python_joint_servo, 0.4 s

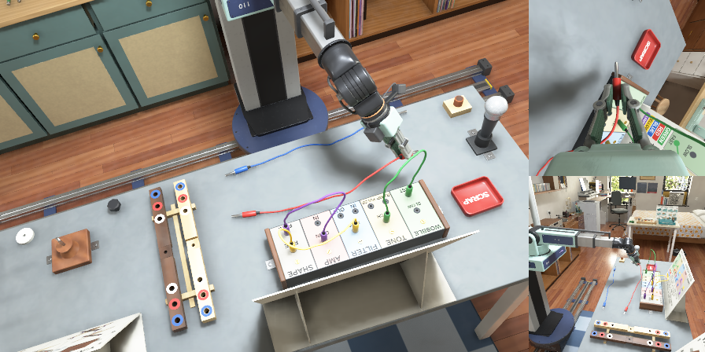R joints -6 87 100 104 25 -65 51, 785 164 928, 33 42 -85, 69 51 52, 13. Torso joints 667. Base. Camera 1392 -210 1903, -56 3 -83, 26 96 -14
arm.servo_j([-0.104, 1.517, 0.100, 0.104, 0.431, -1.141, 0.894])
arm.gripper.move(0.013)
torso.move(0.667)
base.move(0.000, 0.000, 0.000)

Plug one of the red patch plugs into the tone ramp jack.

arm.servo_j([-0.096, 1.536, 0.094, 0.098, 0.343, -1.028, 0.623])
arm.gripper.move(0.000)
